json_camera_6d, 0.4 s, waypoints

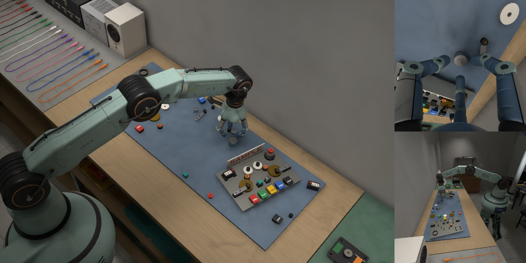R 123 -4 1497, -2 63 78, 85 -40 34, 40, tips 0 -28 147, 24 14 147, -24 14 146. Base. Camera 2085, 2 -64 -77
{"arm": {"position": [0.123, -0.004, 1.497], "rotation": [-0.524, -0.670, 0.525, 0.851, -0.397, 0.344], "gripper": 0.040, "thumb": [0.000, -0.028, 0.147], "index": [0.024, 0.014, 0.147], "middle": [-0.024, 0.014, 0.146]}, "base": [0.000, 0.000, 0.000]}

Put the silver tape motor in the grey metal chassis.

{"arm": {"position": [0.136, 0.005, 1.496], "rotation": [-0.515, -0.671, 0.533, 0.857, -0.390, 0.337], "gripper": 0.039, "thumb": [0.000, -0.028, 0.147], "index": [0.024, 0.014, 0.147], "middle": [-0.024, 0.014, 0.146]}, "base": [0.000, 0.000, 0.000]}
